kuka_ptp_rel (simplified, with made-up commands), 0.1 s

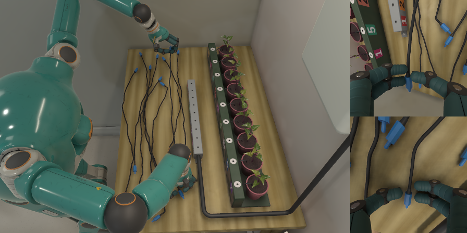R joints 122 59 -109 106 -83 63 -145, 490 -165 0, 0 -6 -100, 84 55 -3, 18, tips 0 -18 129, 12 16 130, -12 17 131. L joints 71 119 -51 122 90 -52 26, 482 439 147, 48 4 -88, -87 18 -47, 5, tips 0 12 129, 12 -10 130, -12 -11 132. Torso joints 400. Base. Camera 462 -614 1009, 2 62 -78, 100 -4 -1

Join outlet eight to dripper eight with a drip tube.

R: PTP_REL {A1 -0.10, A2 0.04, A3 -0.04, A4 -0.01, A5 -0.17, A6 -0.14, A7 -0.09}
R: GRIP(18.0)
L: GRIP(0.0)
